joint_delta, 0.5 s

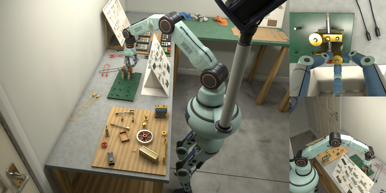R joints 33 46 73 3 57 88, 517 -335 969, 1 -1 -100, -53 -85 0, 23, tips 0 -20 147, 16 9 147, -17 10 147. Torso joints 314. Base. Camera 263 1046 1853, 8 -76 -65, -99 -12 3

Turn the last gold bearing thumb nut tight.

R500499501500500520481t500514493i482490491m518490490 B500500500
